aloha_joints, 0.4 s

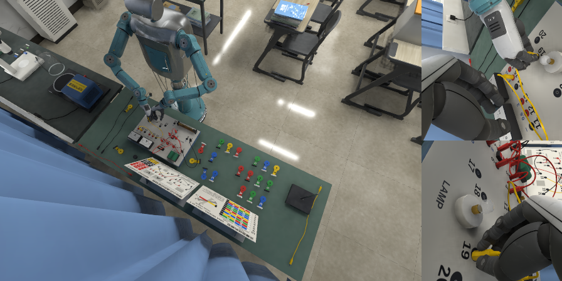R joints 75 4 -110 76 30 -38 37, 503 77 59, 34 -13 -93, 43 90 3, 3, tips 14 36 123, 23 55 125, 5 53 125. L joints 40 51 -40 110 63 -57 -43, 505 217 189, 44 12 -89, -26 97 0, 18, tips 15 -31 125, 24 -63 125, 6 -64 125. Torso joints 378. Base. Camera 897 909 1378, -32 -22 -92, -47 88 -5
[0.697, 0.887, -0.703, 1.921, 1.104, -1.002, -0.750, 0.19, 0.015, -0.031, 0.125, 0.024, -0.063, 0.125, 0.006, -0.064, 0.125, 1.307, 0.077, -1.927, 1.328, 0.524, -0.655, 0.640, 0.03, 0.014, 0.036, 0.123, 0.023, 0.055, 0.125, 0.005, 0.053, 0.125, 0.378, 0.000, 0.000, 0.000]

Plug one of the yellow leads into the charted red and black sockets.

[0.700, 0.885, -0.704, 1.917, 1.106, -1.004, -0.752, 0.19, 0.015, -0.031, 0.125, 0.024, -0.064, 0.125, 0.007, -0.064, 0.125, 1.288, 0.074, -1.935, 1.306, 0.517, -0.643, 0.640, 0.00, 0.017, 0.055, 0.116, 0.021, 0.044, 0.121, 0.005, 0.044, 0.120, 0.378, 0.000, 0.000, 0.000]
